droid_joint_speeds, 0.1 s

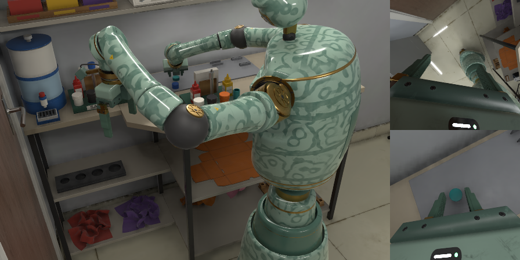R joints 83 33 -91 58 71 -94 -57, 661 -411 44, 30 -57 -76, -87 -49 3, 46. L joints 144 70 -113 101 162 -139 84, 413 410 324, 0 0 -100, 0 -100 0, 110. Torso joints 325. Base. Camera -135 1150 889, 34 -76 -56, -92 -39 -3

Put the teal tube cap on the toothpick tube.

[-0.09, -0.04, -0.02, -0.09, -0.09, 0.13, -0.01, 0.58, 0.01, 0.01, 0.00, 0.01, 0.00, 0.00, 0.01, 0.00, 0.000, 0.000, 0.000, 0.00]
